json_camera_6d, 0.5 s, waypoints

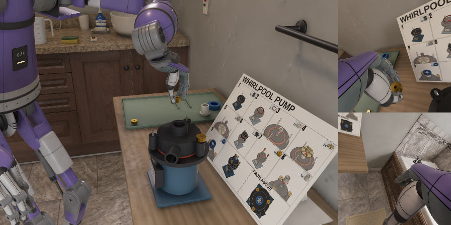R -289 151 525, -1 89 45, 89 21 -40, 96, tips 15 -12 123, 21 106 124, 4 106 125, -13 107 122. L 23 -45 905, -1 89 45, -60 36 -71, 18, tips 15 -30 124, 24 -63 125, 6 -63 125, -10 -42 56. Base. Camera 596, 1 -89 -45
{"right": {"position": [-0.289, 0.151, 0.525], "rotation": [0.453, -0.399, 0.797, 0.891, 0.211, -0.402], "gripper": 0.096, "thumb": [0.015, -0.012, 0.123], "index": [0.021, 0.106, 0.124], "middle": [0.004, 0.106, 0.125], "ring": [-0.013, 0.107, 0.122]}, "left": {"position": [0.023, -0.045, 0.905], "rotation": [0.797, 0.278, -0.536, -0.604, 0.360, -0.712], "gripper": 0.018, "thumb": [0.015, -0.030, 0.124], "index": [0.024, -0.063, 0.125], "middle": [0.006, -0.063, 0.125], "ring": [-0.010, -0.042, 0.056]}, "base": [0.000, 0.000, 0.000]}

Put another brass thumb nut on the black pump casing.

{"right": {"position": [-0.289, 0.151, 0.525], "rotation": [0.453, -0.401, 0.796, 0.892, 0.210, -0.401], "gripper": 0.096, "thumb": [0.015, -0.012, 0.123], "index": [0.021, 0.106, 0.124], "middle": [0.004, 0.106, 0.125], "ring": [-0.013, 0.107, 0.122]}, "left": {"position": [0.051, -0.018, 0.845], "rotation": [0.947, 0.150, -0.283, -0.320, 0.427, -0.846], "gripper": 0.004, "thumb": [0.016, -0.046, 0.119], "index": [0.023, -0.054, 0.123], "middle": [0.006, -0.055, 0.122], "ring": [-0.010, -0.042, 0.056]}, "base": [0.000, 0.000, 0.000]}
